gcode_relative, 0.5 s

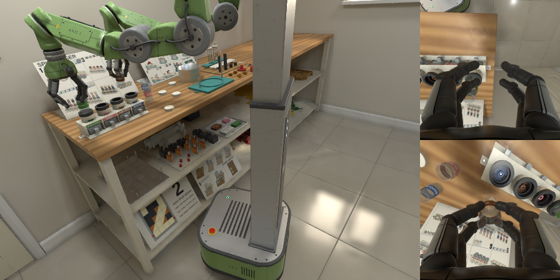R 593 -9 1033, 19 2 -98, -14 99 -1, 16, tips 19 -15 145, 18 17 145, -18 16 145, -18 -15 145. L 553 297 1036, 7 0 -100, 34 94 2, 37, tips 18 27 147, 18 -27 147, -18 -27 147, -18 27 146. Base. Camera -243 852 1333, 36 -77 -53, -92 -37 -9

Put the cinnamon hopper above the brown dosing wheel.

T1 G91 G1 X-34.6 Y80.8 Z-5.5 A0.6 B-5.4 C-23.7 S1.3
T1 M100 (middle) 0.0 -0.9 0.0
T2 G91 G1 X-40.1 Y54.0 Z-37.1 A-0.1 B3.0 C0.3 S37.3
